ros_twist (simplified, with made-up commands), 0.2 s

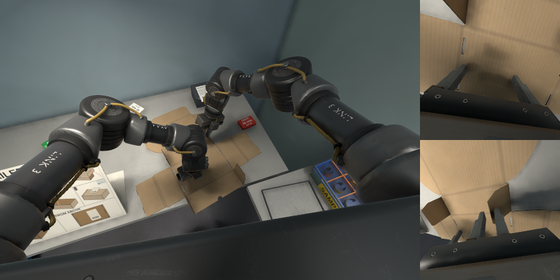R 582 -57 71, -10 26 -96, 36 -89 -28, 20. L 431 18 16, 20 8 -98, 37 -93 0, 100. Base. Head -9 57. Camera 116 -10 756, 54 -8 -84, -15 -99 0

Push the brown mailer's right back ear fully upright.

right_twist: {linear: {x: -0.020, y: 0.057, z: -0.071}, angular: {x: 0.23, y: 0.09, z: 0.00}}
right_gripper: {position: 0.020}
left_twist: {linear: {x: 0.000, y: 0.000, z: 0.000}, angular: {x: 0.00, y: 0.00, z: 0.00}}
left_gripper: {position: 0.100}
cmd_vel: {linear: {x: 0.000, y: 0.000}, angular: {z: 0.00}}
head: {pan: 0.00, tilt: 0.00}
